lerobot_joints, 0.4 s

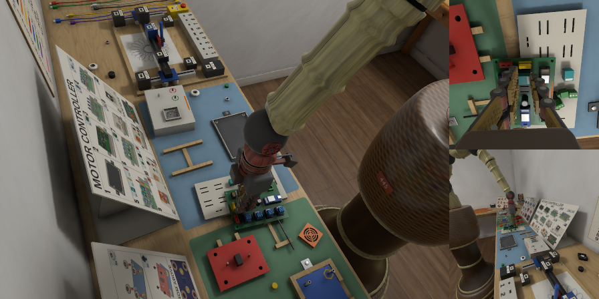R joints 5 30 39 86 1 24 -7, 580 -48 55, 0 1 -100, 1 -100 -1, 18. Torso joints 378. Base. Camera 788 252 755, -24 -54 -81, -96 28 10
{"j1.pos": 5.2, "j2.pos": 30.1, "j3.pos": 39.2, "j4.pos": 86.0, "j5.pos": 1.2, "j6.pos": 24.3, "j7.pos": -6.8, "grip.pos": 14, "t1.pos": 378.0, "forward.pos": 0.0, "left.pos": 0.0, "turn_left.pos": 0.0}

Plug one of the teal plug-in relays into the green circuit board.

{"j1.pos": 5.4, "j2.pos": 30.8, "j3.pos": 39.2, "j4.pos": 85.5, "j5.pos": 0.9, "j6.pos": 24.2, "j7.pos": -6.6, "grip.pos": 9, "t1.pos": 377.8, "forward.pos": 0.0, "left.pos": 0.0, "turn_left.pos": 0.0}
